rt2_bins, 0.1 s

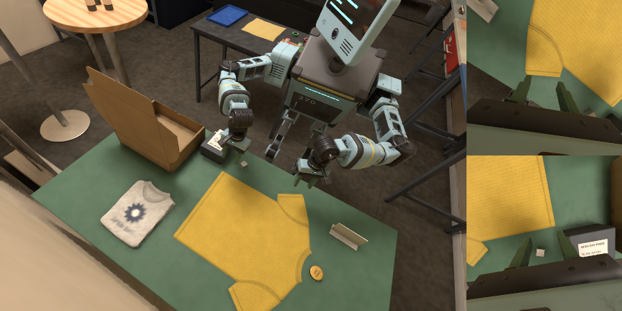R 649 -234 143, 18 -1 -98, -5 -100 0, 50. L 605 81 136, 16 2 -99, 37 -93 4, 50. Base. Camera 1153 -52 900, -56 -19 -81, -45 89 10

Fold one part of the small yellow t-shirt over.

0 128 128 128 128 129 128 144 127 126 124 127 133 131 145 128 128 128
